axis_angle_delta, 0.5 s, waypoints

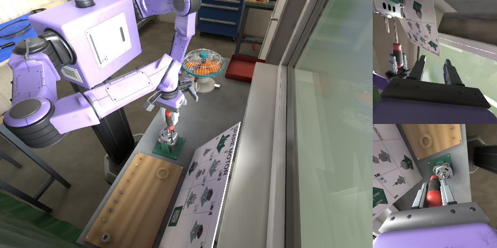R 453 -117 229, 0 0 -100, -100 2 0, 30. L 445 68 174, 80 -60 -6, 60 80 -1, 46. Base. Camera 721 -513 755, -29 58 -76, 89 46 1

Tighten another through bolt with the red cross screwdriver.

right position: -0.2 -0.2 -0.1; rotation: 0.00 0.00 1.00 74.5; gripper: 0.0
left position: 0.0 0.0 0.0; rotation: 0.96 -0.12 -0.26 0.4
base: 0.0 0.0 0.0
